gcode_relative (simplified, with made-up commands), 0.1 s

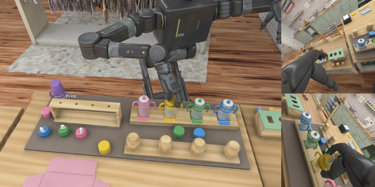R 428 -228 143, -2 -1 -100, 96 28 -2, 59, tips 15 9 124, 24 84 125, 7 83 126, -10 40 60, -22 40 54. L 374 244 351, 0 0 -100, -100 0 0, 96, tips 15 12 123, 21 -106 124, 4 -106 125, -13 -107 122, -28 -104 102. Base. Camera 1028 -556 855, -67 20 -71, 30 95 -1

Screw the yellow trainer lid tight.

T1 G91 G1 X0.0 Y-0.5 Z0.2 A-0.2 B0.0 C9.1 S58.6
T1 M100 (little) 0.3 -0.4 1.0
